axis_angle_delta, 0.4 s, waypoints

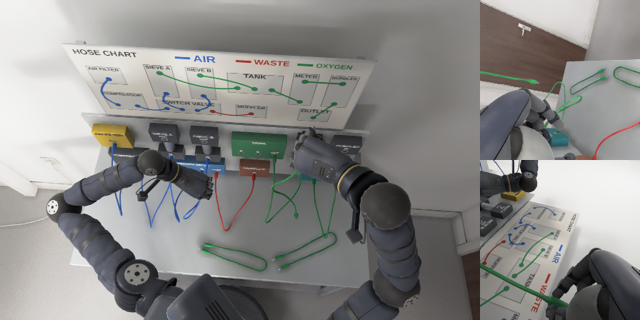R 482 -31 801, 82 29 -50, -34 94 0, 2, tips 15 33 125, 16 56 125, 7 45 63, -10 43 56, -22 42 51. L 410 229 369, 42 -8 -90, 18 98 -1, 19, tips 15 -23 124, 15 -71 125, 6 -43 74, -10 -41 66, -21 -39 59. Base. Camera 116 -62 1442, 37 20 -91, 46 -89 -1

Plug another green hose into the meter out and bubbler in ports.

right position: 0.0 0.0 0.0; gripper: 0.0; thumb: 0.2 1.5 -0.5; index: 0.3 -1.5 -0.6; middle: 0.0 0.0 0.1; ring: 0.0 0.0 0.0; little: 0.0 0.0 0.1
left position: 4.3 -10.9 -0.8; rotation: -0.07 0.91 0.40 25.8; gripper: 2.1; thumb: 0.1 0.2 0.0; index: 0.0 -0.1 0.0; middle: 0.0 0.0 0.0; ring: 0.0 0.0 0.0; little: 0.0 0.0 -0.1
base: 0.0 0.0 0.0
